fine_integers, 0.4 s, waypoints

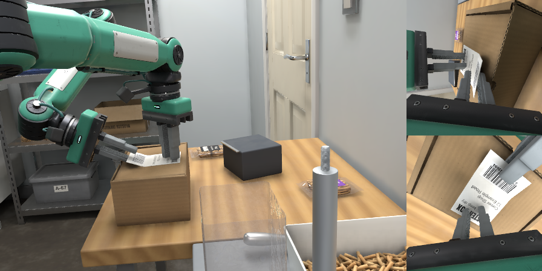R 645 1 888, 0 1 -100, -70 72 0, 16. L 557 1 892, 90 -2 -44, -44 1 -90, 13. Base. Camera 700 -820 1146, 2 96 -26, 100 -4 -7
64516,140,88780,-11811,29078,75,1584,55664,96,89225,-15290,15561,-9690,1295,0,0,0

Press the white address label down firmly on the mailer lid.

64520,119,88476,-11837,29103,92,1592,53205,32,91345,-15264,15584,-9678,1300,15,4,1
